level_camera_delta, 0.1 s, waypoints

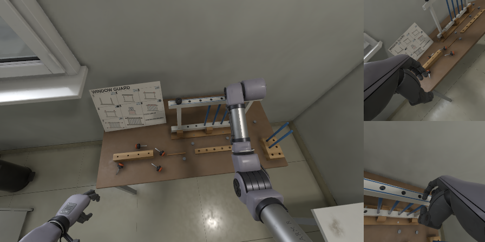R 257 617 475, -2 100 1, 28 0 96, 7, tips 15 31 108, 22 62 110, 5 44 74, -11 40 66, -27 37 60. L -357 727 23, 1 100 0, -15 0 -99, 41, tips 15 -19 124, 23 -74 125, 5 -75 126, -11 -40 66, -27 -38 59. Base. Head -6 60. Camera 990, 0 87 50, 100 0 0

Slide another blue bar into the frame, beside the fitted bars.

R554505485499508499501t500500500i499499500m500500500r500500500l500501500 L500500500500500500499t500500500i500500500m500499500r500500499l500500500 B500500500 E501500
